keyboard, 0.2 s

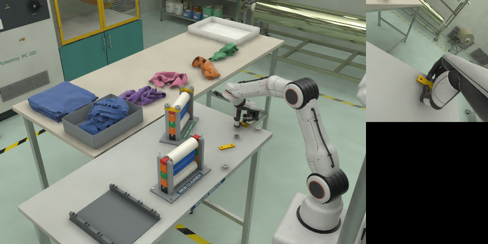R 311 1106 1675, 1 100 1, 70 -1 71, 6, tips 24 46 154, 25 85 155, 9 61 102, -14 57 91, -30 56 82. Base. Camera 1103, 0 54 84, 100 0 0

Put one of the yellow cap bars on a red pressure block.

> r1 x6 thumb 0 2 0 index 0 -1 0 middle 0 1 -3 ring 0 0 -3 little 0 0 -3
